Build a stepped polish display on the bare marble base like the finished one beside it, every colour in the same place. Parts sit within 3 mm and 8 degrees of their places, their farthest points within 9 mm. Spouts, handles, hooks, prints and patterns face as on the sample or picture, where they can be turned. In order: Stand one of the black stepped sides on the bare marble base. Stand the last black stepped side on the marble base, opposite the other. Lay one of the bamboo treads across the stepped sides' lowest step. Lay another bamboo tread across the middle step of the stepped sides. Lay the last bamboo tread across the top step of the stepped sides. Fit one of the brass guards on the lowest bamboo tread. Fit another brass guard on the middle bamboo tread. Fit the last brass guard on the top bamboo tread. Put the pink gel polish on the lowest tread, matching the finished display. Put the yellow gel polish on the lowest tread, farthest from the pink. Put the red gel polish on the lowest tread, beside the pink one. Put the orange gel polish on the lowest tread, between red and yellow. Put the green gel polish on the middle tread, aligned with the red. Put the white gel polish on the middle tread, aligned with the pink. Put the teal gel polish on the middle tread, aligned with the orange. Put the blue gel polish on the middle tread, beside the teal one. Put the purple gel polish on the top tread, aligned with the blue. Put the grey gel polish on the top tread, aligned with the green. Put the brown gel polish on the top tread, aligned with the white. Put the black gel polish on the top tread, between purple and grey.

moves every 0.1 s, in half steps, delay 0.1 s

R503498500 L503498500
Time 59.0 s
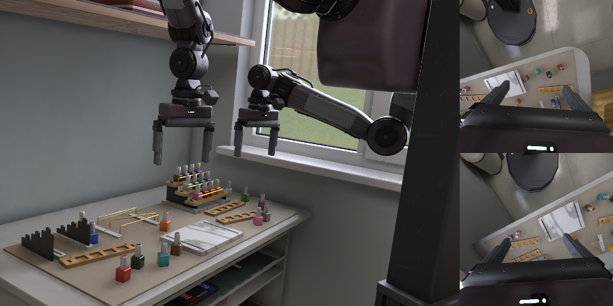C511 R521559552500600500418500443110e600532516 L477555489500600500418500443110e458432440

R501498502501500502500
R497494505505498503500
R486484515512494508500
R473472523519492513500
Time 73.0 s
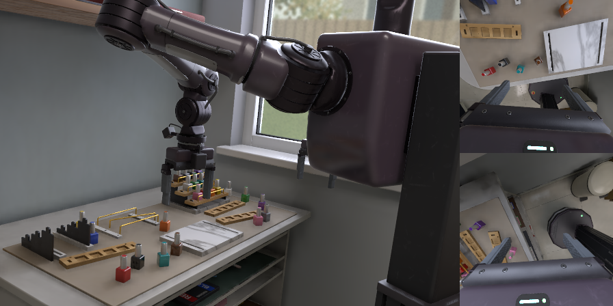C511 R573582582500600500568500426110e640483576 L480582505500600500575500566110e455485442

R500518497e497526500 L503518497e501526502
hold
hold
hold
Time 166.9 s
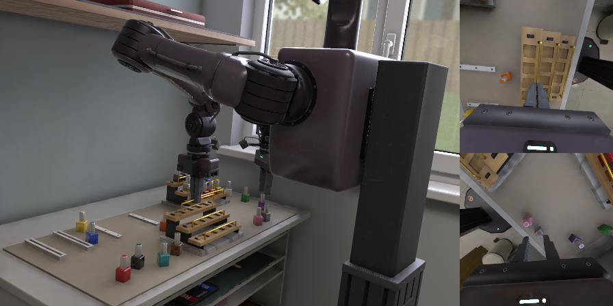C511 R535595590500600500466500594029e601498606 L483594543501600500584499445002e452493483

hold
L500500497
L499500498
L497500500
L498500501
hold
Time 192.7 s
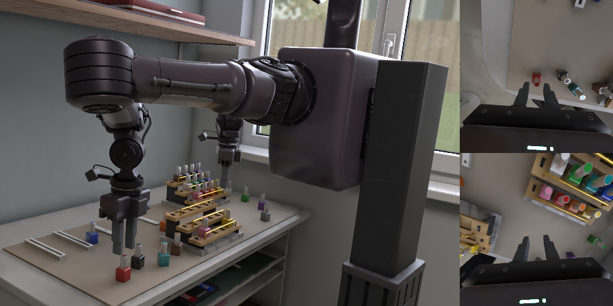C511 R502595598500600500510500600029e569492603 L451602472500600500544500590029e456508403

L504498502
hold
L504498502
hold
hold
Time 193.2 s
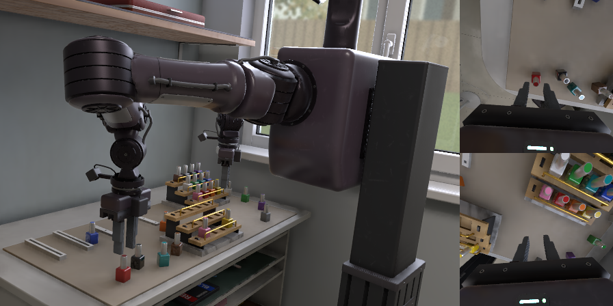C511 R502595598500600500510500600029e569492603 L451602473500600500544500590029e456508404

L502512499
L502528499
L502534499500498500500
L502532499500498500480
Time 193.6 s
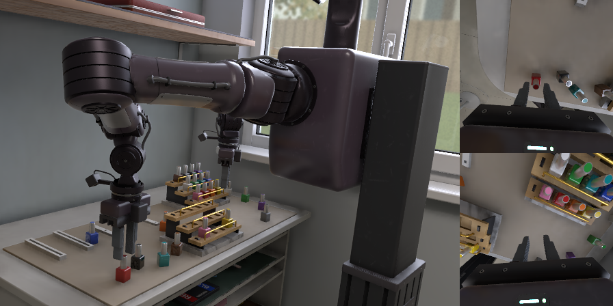C511 R502595598500600500510500600029e569492603 L451606473500600500544500590029e455508405

L502522499
L503512500
hold
hold
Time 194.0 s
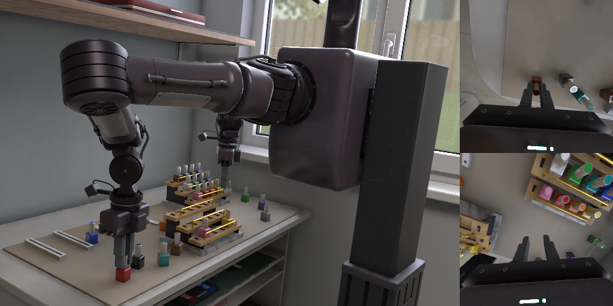C511 R502595598500600500509500600029e569492603 L451611473500600500543500590013e454509406

hold
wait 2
L503482497
L503460497
L503434500
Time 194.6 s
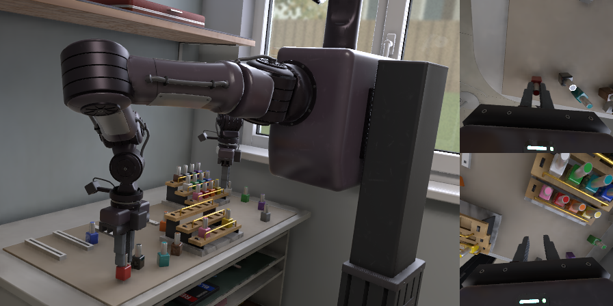C511 R502595598500600500510500600029e569492603 L451608472500600500543500590013e455509405

L505418506
L514424517498502501500
L526442530
L539462551500504500500
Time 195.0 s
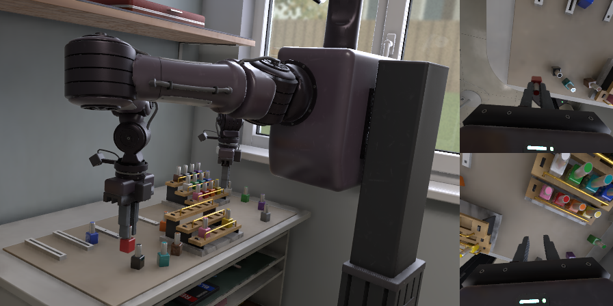C511 R502594597500600500510500600029e569492603 L453593475500600500544500590013e456507403

L552478569500506500500
L562486578500506500500
L566488583502506499500e460458613
L566488583502506499500e472444621
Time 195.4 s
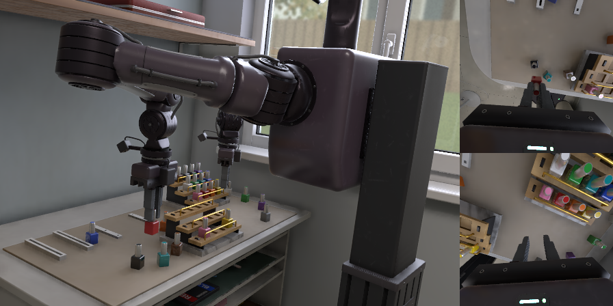C511 R502595598500600500510500600029e569492603 L464588490499600500548500588013e448501419

L565486584500508500500e483446628
L563488583500508500500e493464624
L565488584502506499500e502482619
L565488581502506499500e511490614
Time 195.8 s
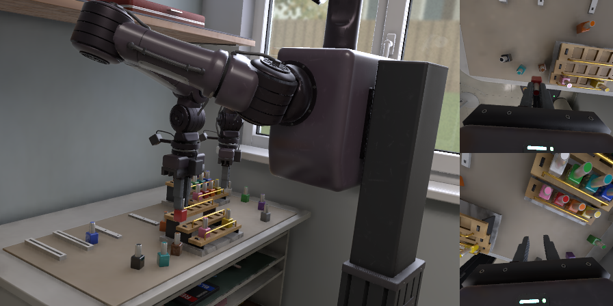C511 R502595598500600500510500600029e569492603 L478586509499600500552501585013e444490446

L563490580502506499500e520492609
L560498575502506499500e525498600
L552508566500506500500e526508588
L537526550e522516568
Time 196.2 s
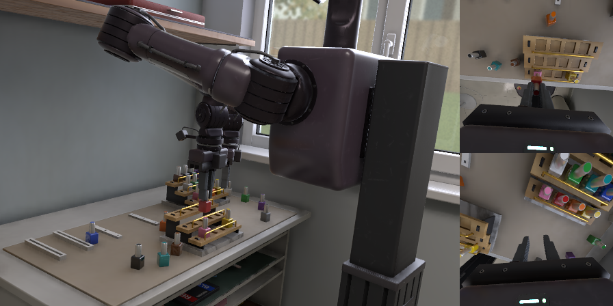C511 R502595598500600500510500600029e569492603 L492585526500600500556500583013e448488470

L525544532503502500500
L513546515503502500500
L504538502
L500522497
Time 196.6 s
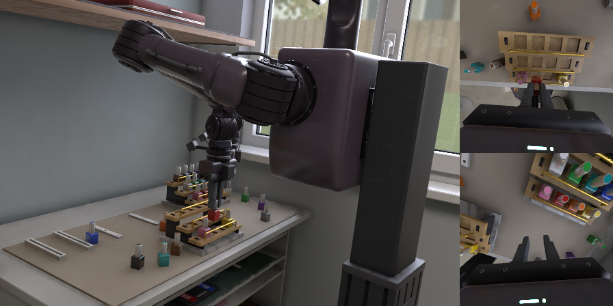C511 R502595598500600500510500600029e569492603 L497594533500600500558500582013e452493483

L500512497
hold
hold
hold
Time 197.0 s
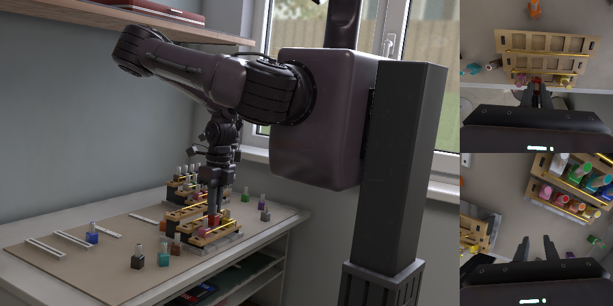C511 R502595598500600500510500600029e569492603 L496596533500600500558500582013e452496484

hold
hold
L499498496
hold
hold
L500500497
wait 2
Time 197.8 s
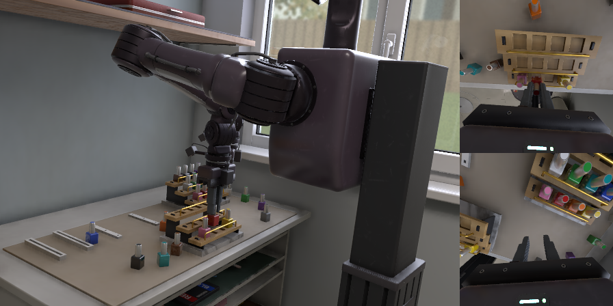C511 R502595598500600500510500600029e569492603 L496597533500600500558500582013e451495483

L502510499
L503522497500502500500
L502526496
L500522497
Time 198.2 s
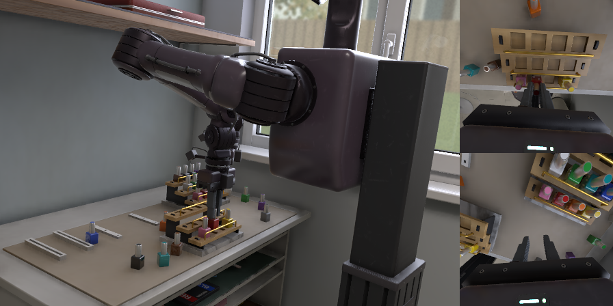C511 R502595598500600500510500600029e569492603 L496600533500600500558500581013e452497484

L502518499
L500514497
L500506497
hold
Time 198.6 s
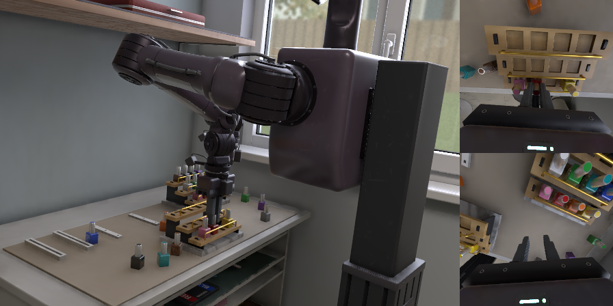C511 R502595598500600500509500600029e569492603 L496603533500600500558500581013e452500485

L500502497
hold
L500502497500500500510
hold
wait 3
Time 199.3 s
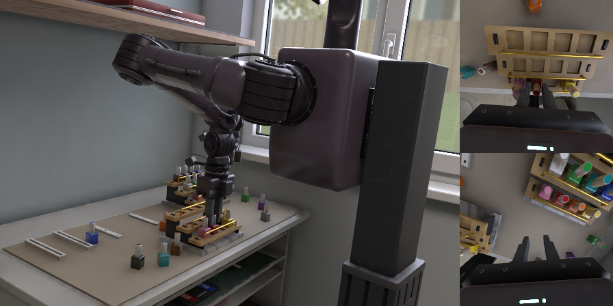C511 R502595598500600500510500600029e569492603 L496604533500600500558500581023e452500485

hold
L500480497
L500462497
L499446496
